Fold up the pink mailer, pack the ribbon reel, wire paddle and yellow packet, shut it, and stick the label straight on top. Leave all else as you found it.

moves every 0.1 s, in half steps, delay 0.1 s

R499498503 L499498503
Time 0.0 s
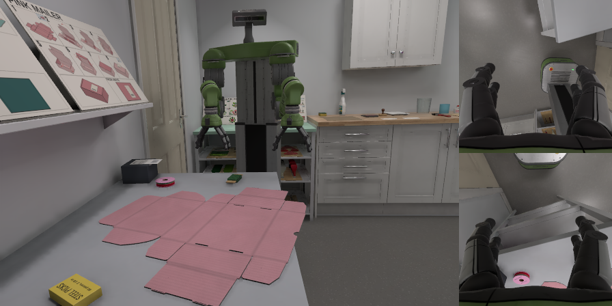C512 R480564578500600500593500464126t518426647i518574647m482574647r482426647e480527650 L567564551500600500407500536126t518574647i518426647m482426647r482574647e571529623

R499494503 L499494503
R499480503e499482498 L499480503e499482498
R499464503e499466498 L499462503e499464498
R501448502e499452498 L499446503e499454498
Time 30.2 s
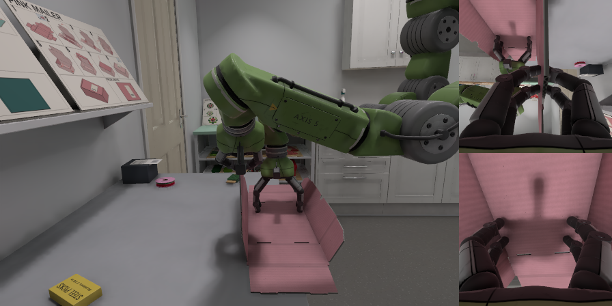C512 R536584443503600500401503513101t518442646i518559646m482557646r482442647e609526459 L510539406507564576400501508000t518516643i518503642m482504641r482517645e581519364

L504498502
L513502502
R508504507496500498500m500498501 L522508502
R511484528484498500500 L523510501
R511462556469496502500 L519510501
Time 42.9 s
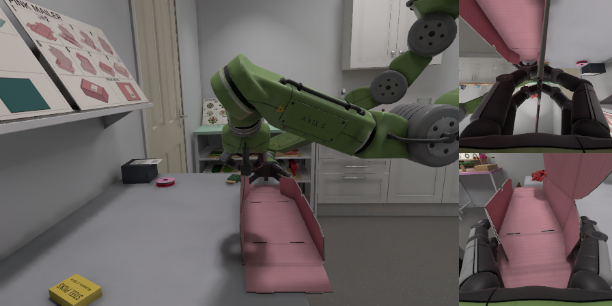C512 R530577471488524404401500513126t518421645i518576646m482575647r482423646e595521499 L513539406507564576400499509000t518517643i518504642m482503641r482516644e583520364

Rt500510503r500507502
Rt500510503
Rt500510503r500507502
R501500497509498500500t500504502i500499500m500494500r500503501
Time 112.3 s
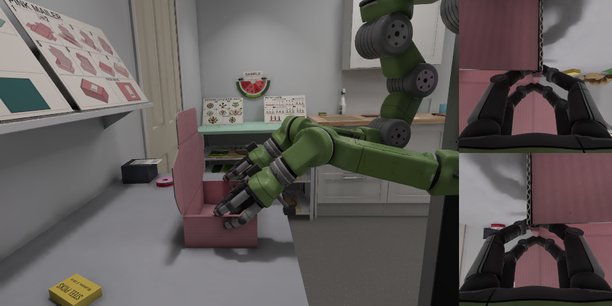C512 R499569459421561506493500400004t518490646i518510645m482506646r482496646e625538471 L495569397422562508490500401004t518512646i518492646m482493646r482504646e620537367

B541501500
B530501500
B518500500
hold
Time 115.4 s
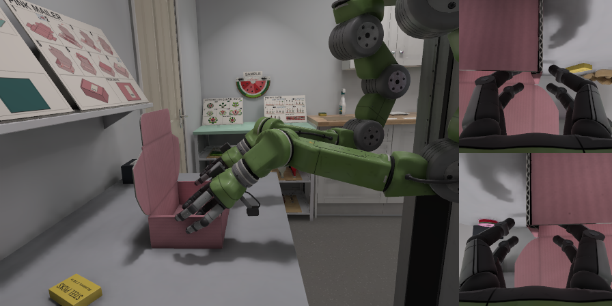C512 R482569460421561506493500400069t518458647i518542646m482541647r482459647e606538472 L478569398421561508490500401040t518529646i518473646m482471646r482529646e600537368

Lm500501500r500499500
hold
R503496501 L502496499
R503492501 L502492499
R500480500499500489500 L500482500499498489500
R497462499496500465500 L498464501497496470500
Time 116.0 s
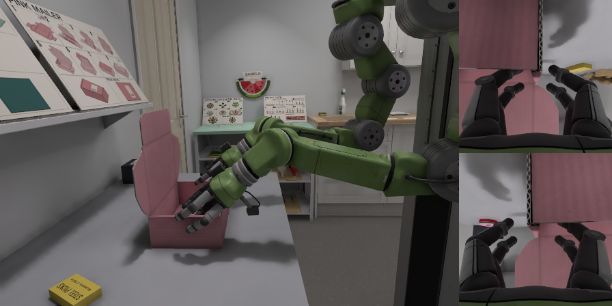C512 R482568460421561506493500400070t518457647i518543646m482543647r482457647e606538472 L478568398421561508490500401040t518529646i518473646m482472647r482528646e600537368

R497450506494504448500 L495448498494500453500
R501450518489514444500 L492444491490506446500
R508466535485528453500 L491444475486516451500
R514484549484544468500 L489446460482528460500
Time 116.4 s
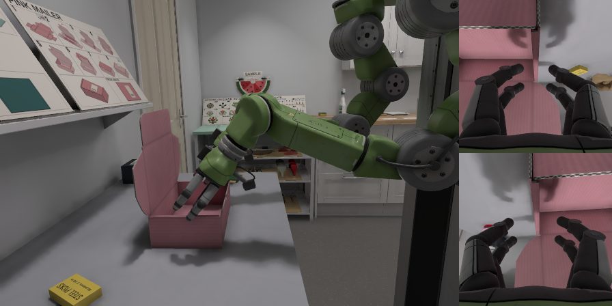C512 R482561461442581505488498401070t518457647i518543646m482543647r482457647e591533469 L478560397441580506489499401040t518529646i518473646m482472647r482528646e586531372

R522500559484554479500 L491450448480540468500
R527508563482558485500 L492452440481546474500
R526510566483558487500 L491456439481548479500
R523512565484558488500 L487460441481548479500
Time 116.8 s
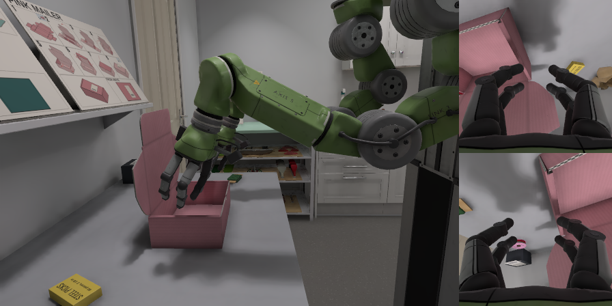C512 R486560472460591511455491411070t518457647i518543646m482543647r482457647e584527469 L476551387463593506464492407040t518529646i518473646m482472647r482528646e570522374

R520512564484558488500 L486464443480550481500
R520514564484558488500 L488464450480550486500
R523512565484558488500 L488468459480550493500
R526512566484558488500 L490472466481552499500
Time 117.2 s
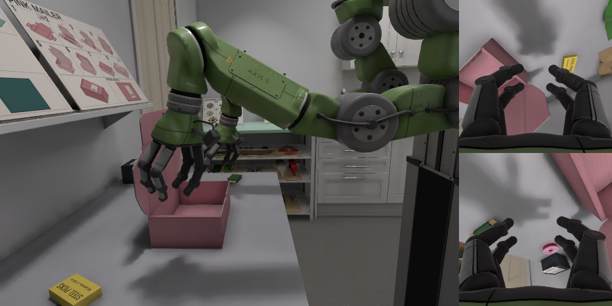C512 R490563486473595514422487438070t518457647i518543646m482543647r482457647e581524471 L474543376477597504433487427040t518529646i518473646m482472647r482528646e559514372

R525512564485558490500 L491476475481552504500
R523512565484558488500 L492478482483552507500
R523512565484558488500 L491482484485552511500
R521512566484558488500 L490484487486552512500
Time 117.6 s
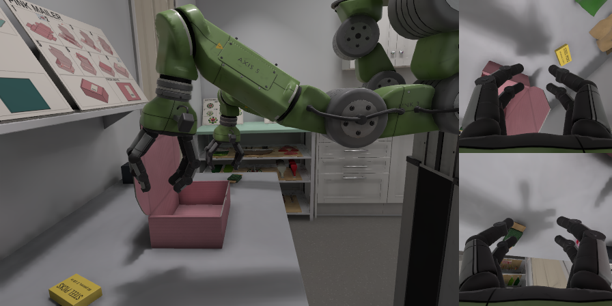C512 R495566499486598511403489476070t518457647i518543646m482543647r482457647e577520475 L471538370476597500412478459040t518529646i518473646m482472647r482528646e555513371

R523512565485558490500 L489484488486552512500
R524512567485558490500 L490484490486552512500
R522510554488548491500 L492488491490544510500
R512504530494526494500 L499492494494524506500
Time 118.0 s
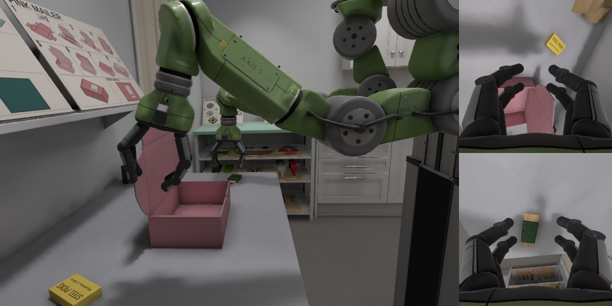C512 R500569512497600503402497518070t518457647i518543646m482543647r482457647e572516480 L468535368468595501405468496040t518529646i518473646m482472647r482528646e554516370

R504500507499508498500
hold
L502500499
hold
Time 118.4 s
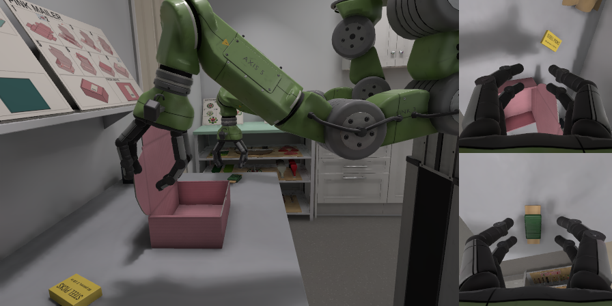C512 R501570516500600500405500530070t518457647i518543646m482543647r482457647e570515483 L468534367466594502406466507040t518529646i518473646m482472647r482528646e554517369

hold
R503498501
R504498500
hold
hold
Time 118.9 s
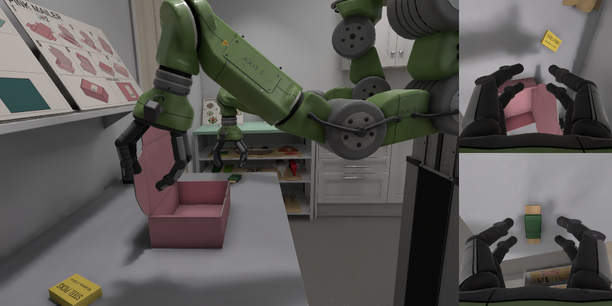C512 R501570516500600500405500530070t518457647i518543646m482543647r482457647e570515483 L468534367466594502406466506040t518529646i518473646m482472647r482528646e554517369

R502498499
R503502501t501502500i500498500m500498500r500502500
R510532510500502500500t501505500i500495500m500495500r500505500
R521566520500504500500t500505500i500495500
R521574520500504500500t500505500i500495500m500495500r500505500
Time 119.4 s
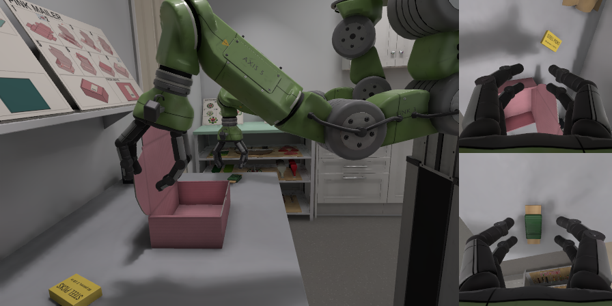C512 R502572517500600500405500530066t519459647i518541646m482541647r482459647e571516483 L468534367466594502406466506040t518529646i518473646m482472647r482528646e554517369

R512556516t500505500i500495500m500495500r500505500
R505530509t500505500i500495500m500495500r500505500
Rt500505500i500495500m500495500r500505500
Rt500505500i500495500m500495500r500505500
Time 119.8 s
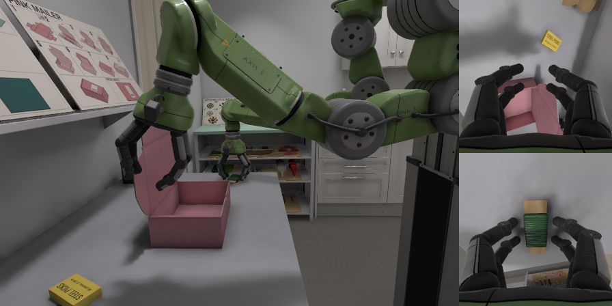C512 R504584520500600499405500532054t519465647i518535646m482535647r482465647e572521483 L468534367466594502406466506040t518529646i518473646m482472647r482528646e554517369

Rt500505500i500495500m500495500r500505500
Rt500505500i500495500m500495500r500506500
Rt500505500i500495500m500495500r500506500
Rt500505500i500495500m500494500r500506500
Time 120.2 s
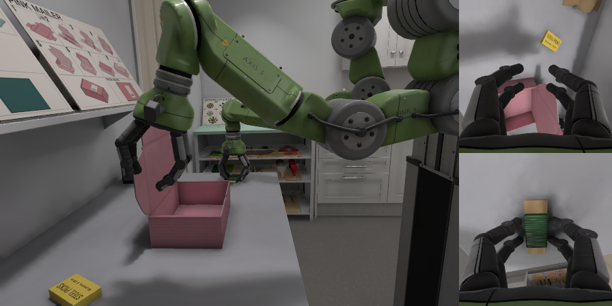C512 R504584520500600500405500532042t519471647i518530646m482530647r482471647e572521483 L468534367466594502406466506040t518529646i518473646m482472647r482528646e554517369

Rt500505500i500495500m500494500r500506500
Rt500503499i500496499m500496499r500505499
Rt500508497i500488497m500488496r500512496
Rt500513495i500481494m500480493r500519493
Rt500514495i500479493m500479493r500521492
R502496499r500520493
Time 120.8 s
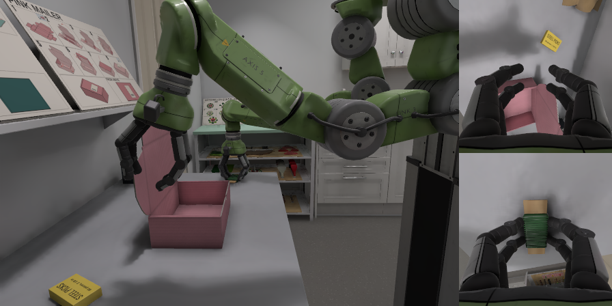C512 R504584520500600500405500532035t519475646i518527646m482526647r482475647e572521483 L468534367466594502406466506040t518529646i518473646m482472647r482528646e554517369

R502488499
R502470499
R501436497
R495410487500494500500e491470500
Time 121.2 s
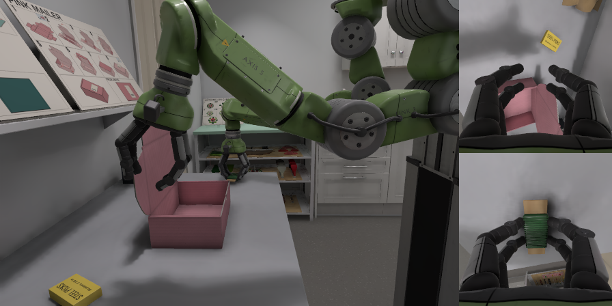C512 R504582520500600500405500532035t519476646i518526646m482526647r482476646e572520483 L468534367466594502406466506040t518529646i518473646m482472647r482528646e554517369

R480416461500476500500e484480495
R463438434500458500500e475488489
R452462415499448498500e471492484
R446474409499444498500
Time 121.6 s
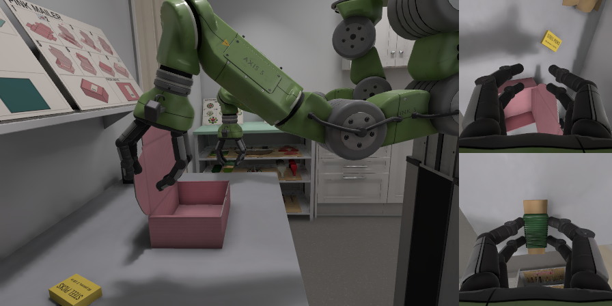C512 R500566513500600500401500517035t519476646i518526646m482526647r482476646e570516482 L468534367466594502406466506040t518529646i518473646m482472647r482528646e554518369

R447480406500442500500
R448478408498442501500
R450480407498442501500
R451482406498442501500
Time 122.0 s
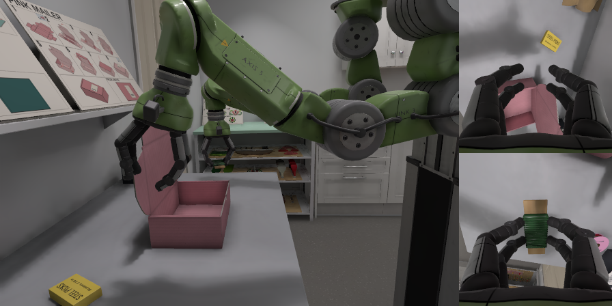C512 R489562495500600500403500477035t519476646i518526646m482526647r482476646e563514478 L468535367466594502406466506040t518529646i518473646m482472647r482528646e554518369

R459484404498444501500
R470488402500444500500
R481492398500442500500
R490496393498442501500
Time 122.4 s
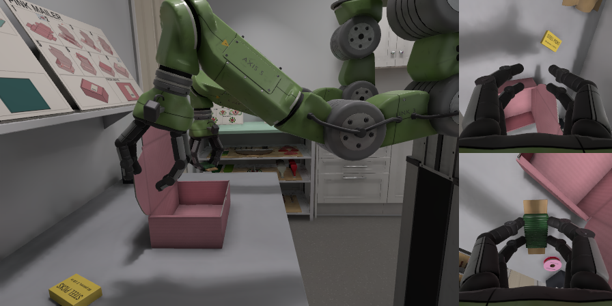C512 R480559475501600500420501440035t519476646i518526646m482526647r482476646e556512472 L468535367466594502406466506040t518529646i518473646m482472647r482528646e554518369

R495498393498444501500
R495498393498444501500
R495496393498442501500
R495498393498442501500
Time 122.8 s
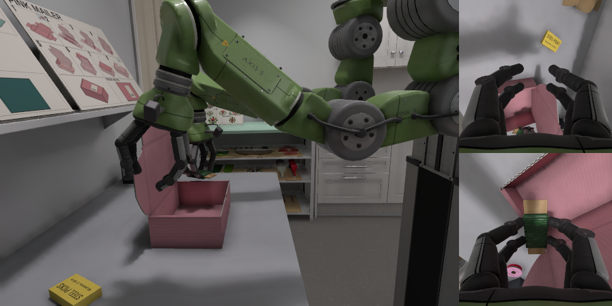C512 R478559453500600500450501413035t519476646i518526646m482526647r482476646e553512464 L468534367466594502406466506040t518529646i518473646m482472647r482528646e554518369

R495498393498442501500
R496498403498448501500
R499498441498468501500
R500498479
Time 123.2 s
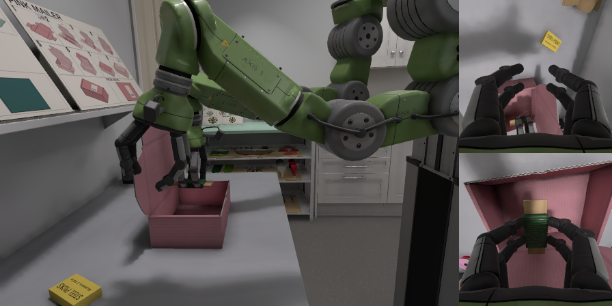C512 R477559431500600500488500401035t519476646i518526646m482526647r482476646e549511455 L468535367466594502406466506040t518529646i518473646m482472647r482528646e554518369

hold
hold
hold
hold
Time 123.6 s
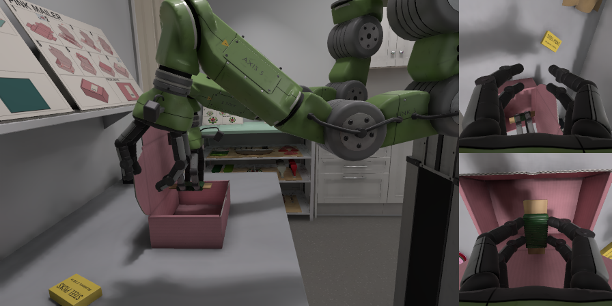C512 R476559428500600500493500400035t519476646i518526646m482526647r482476646e548511453 L468535367466594502406466506040t518529646i518473646m482472647r482528646e554518369

R504498502
hold
hold
R502504503
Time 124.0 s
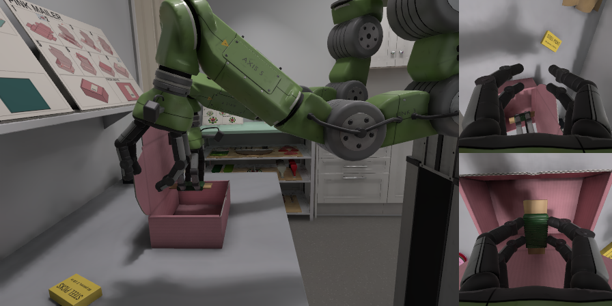C512 R477559429500600500493500400035t519476646i518526646m482526647r482476646e549511454 L468535367466594502406466506040t518529646i518473646m482472647r482528646e554518369

R503540505
R503580505500498500500
R504604502
R503602501
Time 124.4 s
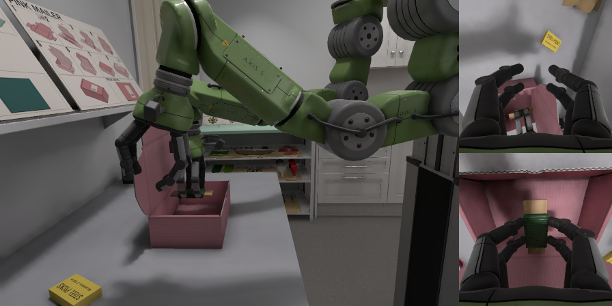C512 R477567429501600500494500400035t519476646i518526646m482526647r482476646e549515454 L468535367466594502406466506040t518529646i518473646m482472647r482528646e554518369

R503574501
R503540501
hold
hold
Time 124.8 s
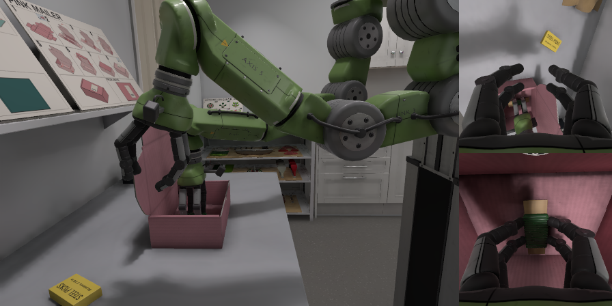C512 R477583429501600500494500400035t519476646i518526646m482526647r482476646e550521454 L468535367466594502406466506040t518529646i518473646m482472647r482528646e554518369

hold
hold
Rt500509497i500484495m500484495r500515495e497508499 L483520494511482499500t501503500i500496500m500497500r500503500e497498499
Rt500503499i500494499m500494499r500505499 L464540486521464497500t501508500i500490500m500491500r500509500
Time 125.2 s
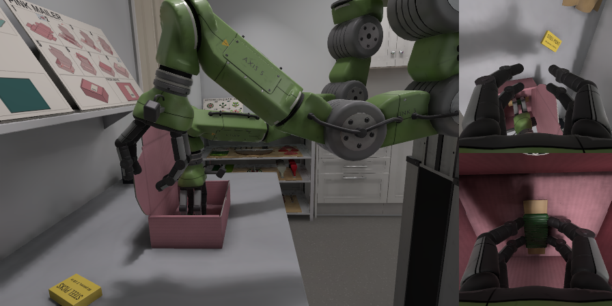C512 R477583429500600500494500400035t519476646i518526646m482526647r482476646e550522454 L468534367466594502406466506040t518529646i518473646m482472647r482528646e554518369

R501494502t500499500i500501500m500501500r500499500 L454552480527456494500t500514500i500485500m500486500r500514500
R500484500t500499500r500499500 L451552479527454494500t500517500i500483500m500483500r500517500
R503446501t500499500i500502500m500502500r500499500 L452554481526452497500i500487500m500486500r500514500
R504408502t500498500i500502500m500502500r500498500 L455552482526452497500r500508500
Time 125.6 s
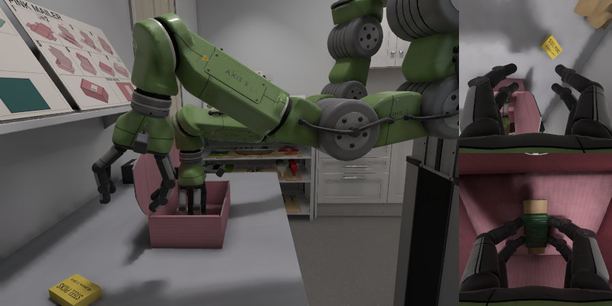C512 R477582429500600500494500400038t519474646i518528647m482528647r482474647e550522454 L459544363469595509407471476067t518542647i518459646m482459647r482541647e549517367

R505384509501498502500t500495500i500505500m500505500r500494500 L457552481526454497500
R505388520503492501500t500492500i500506500m500506500r500492500 L456552479526454497500m500499500
R507412553504480502500m500505500 L454552480528452496500
R507436586503468505500 L452552481528452496500
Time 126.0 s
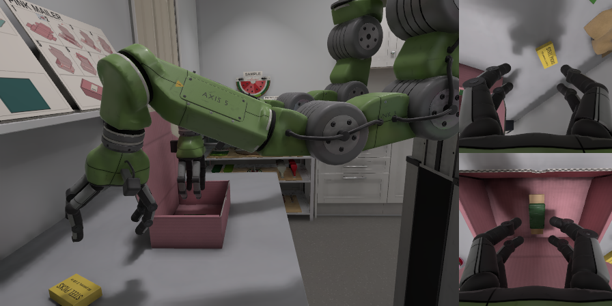C512 R477562431499600500496500400047t519469646i518532647m482532647r482469647e550514455 L450555359468593515420482443081t519548646i518452646m482451647r482548647e543517363

R510456607504460507500 L453552483525454495500
R511462613504456507500i500501500 L459550484523456496500
R513466617507456508500e522500543 L474530491515470498500
R512466615507456508500e521496541 L493512495
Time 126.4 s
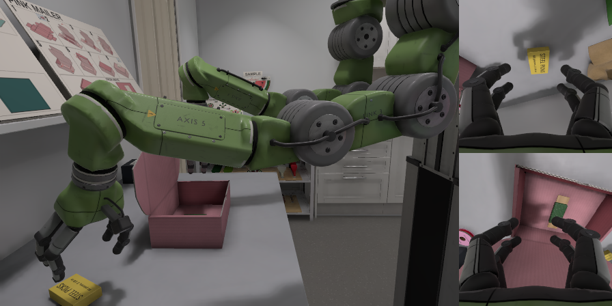C512 R478551450493600501522503402053t519465646i518534647m482534647r482466647e554513462 L440566356466592522442498419081t519549646i518452646m482451647r482548647e536517359

R512466615507456508500e518494540 L502498499
R513468612505456509500e514496538
R510470602508454509500e511498535
R506472588509452508500e507500528
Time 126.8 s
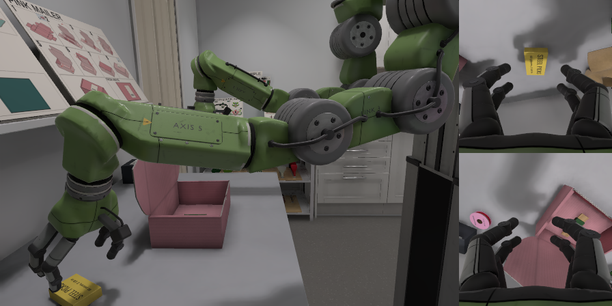C512 R480544473487599502550508414053t519465646i518535647m482534647r482466647e559513471 L438567355465591522447500415081t519549646i518452646m482451647r482548647e536516359

R500474564512450509500e500504521
R497478543513448511500
R495482528515448510500
R495482519515448510500
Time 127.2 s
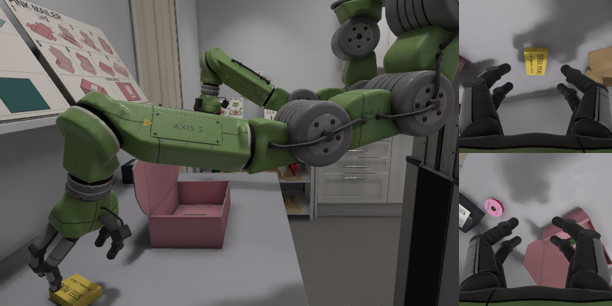C512 R479539487479598502576518437053t519465646i518535647m482534647r482466647e560514475 L438567355465591522447500415081t519549646i518452646m482451647r482548647e536517359

R494484515515450510500
R493484513516448512500
R492484514515448510500
R493486513513452511500
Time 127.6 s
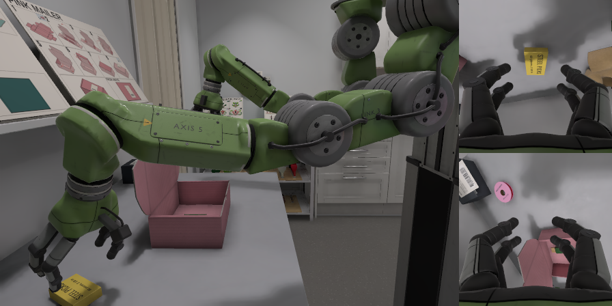C512 R477536490471596503591529471053t519465646i518535647m482534647r482466647e560517477 L438567355465591522447500415081t519549646i518452646m482451647r482548647e536517359

R496490509508470507500
R499496503504488502500
hold
hold
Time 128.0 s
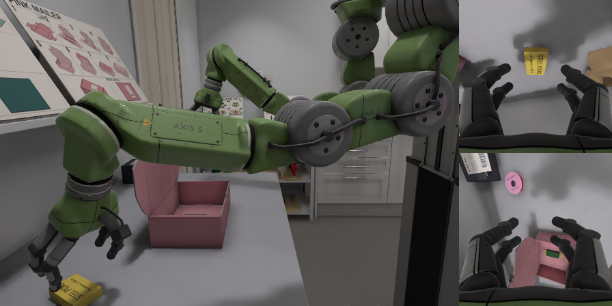C512 R476534492466594502594534494054t519465646i518535647m482534647r482466647e559519478 L438567355465591522447500415081t519549646i518452646m482451647r482548647e536517359

R504498500
hold
hold
L503496501
hold
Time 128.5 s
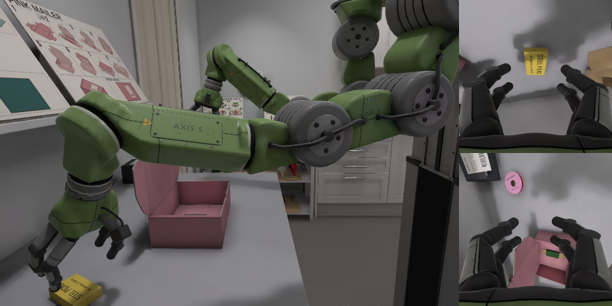C512 R476534492466594502594534494054t519465646i518535647m482534647r482466647e559519478 L438567355465591522447500415081t519549646i518452646m482451647r482548647e536517359

L503498501
hold
hold
L474536515t500495500i500505500m500505500r500495500
L448570530500498500500
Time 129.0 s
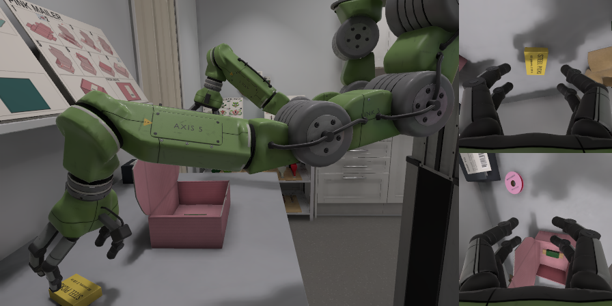C512 R476534492466594502594534494054t519465646i518535647m482534647r482466647e559519478 L438567355465591522447500415081t519548646i518452646m482451647r482548647e536517359

L446576531i500505500m500505500r500495500
L463554523t500501500i500501500m500501500r500499500
L484528512t500495500i500510500m500509500r500491500
L498508505t500498500i500502500m500502500r500498500
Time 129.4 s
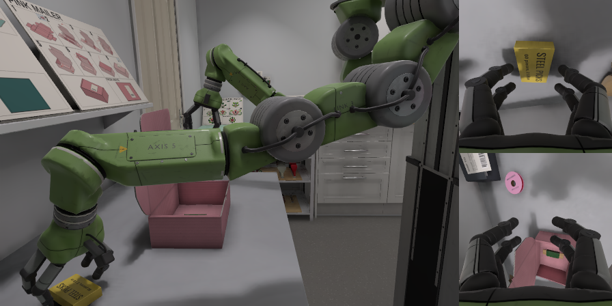C512 R475534492466594502594534494054t519465646i518535647m482534647r482466647e559519478 L428581360465591522447501415072t519545646i518457646m482456647r482544647e527515360

Lt500494500i500508500m500507500r500493500
Lt500501500i500497500m500498500r500503500
Lt500490500i500508500
Lt500491502i500504502
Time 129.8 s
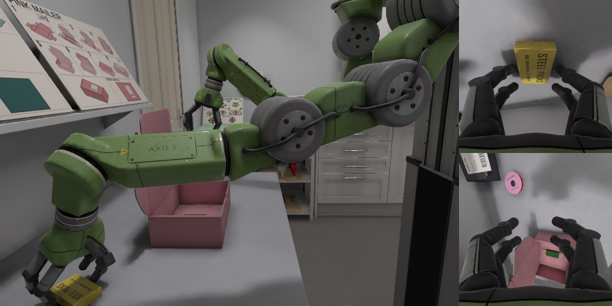C512 R476534492466594502594534494054t519465646i518535647m482534647r482466647e559519478 L428581361465591522447500415063t519540646i518462647m482461647r482539647e526515360

Lt500492503
Lt500492502i500505502
R503498501 Lt500489501i500505502
Lt500488500
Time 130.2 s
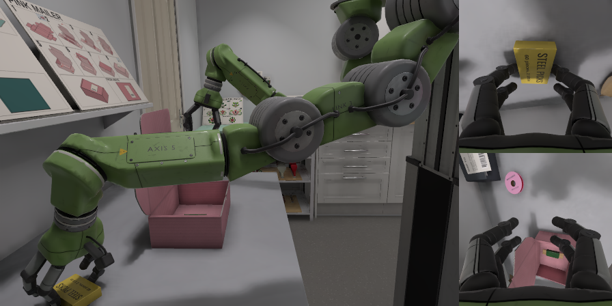C512 R476534492466594502594534494054t519465646i518535647m482534647r482466647e559519478 L428582361465591522447500415049t519530649i518465649m482459647r482542647e526515360

L503498501t500487499i500506501
Li500509500
Lt500491498i500511499
Li500513499
hold
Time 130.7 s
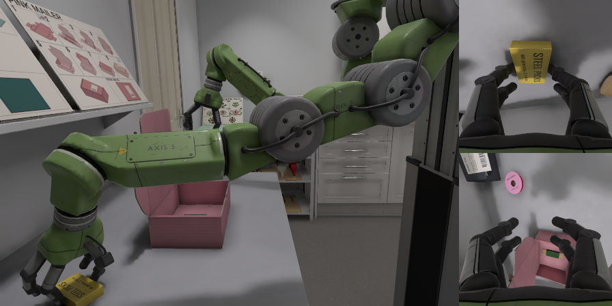C512 R476534492466594502594534494054t519465646i518535647m482534647r482466647e559519478 L428581360465591522447500415047t519525650i518462651m482459647r482542647e526515360

hold
L506490499
Re497498499 L511476496e511510499
L524442486
L541414484501502502500
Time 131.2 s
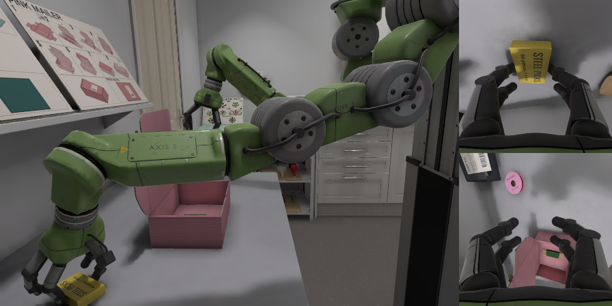C512 R476534492466594502594534494054t519465646i518535647m482534647r482466647e559519478 L429580360465591522447500415047t519525650i518462651m482459647r482542647e527516360

L562412500501510502500
L582430518500518500500
L592454537499526498500
L597468549501530497500
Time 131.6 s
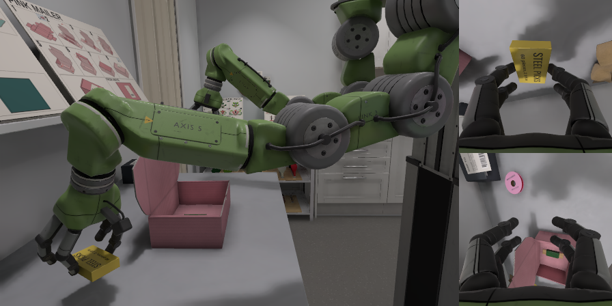C512 R476534492466594502594534494054t519465646i518535647m482534647r482466647e559519478 L440565360465591524442499418047t519525650i518462651m482458647r482542647e537518361

L599478557501532497500
L599478557502532499500
L596478560502534499500
L590480566502534499500
